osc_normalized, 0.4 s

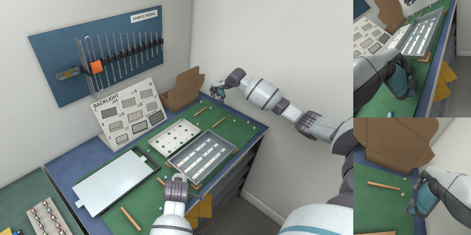R 770 -560 949, -1 0 -100, 94 -34 -1, 16, tips 24 33 133, 26 83 135, 9 54 93. L 507 56 858, 1 -1 -100, -70 71 -1, 9, tips 24 -37 133, 26 -79 135, 9 -54 93. Base. Camera 162 448 1783, 52 -54 -65, -71 -70 1

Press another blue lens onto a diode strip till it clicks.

[0.000, 0.000, 0.000, 0.000, 0.000, 0.000, 0.73, 0.000, 0.000, 0.000, 0.000, 0.000, 0.000, 0.000, 0.000, 0.000, 0.000, 0.002, 0.032, 0.000, 0.000, 0.000, 0.96, -0.002, -0.032, 0.003, 0.004, 0.035, -0.006, 0.000, 0.000, 0.000, 0.000, 0.000, 0.000]
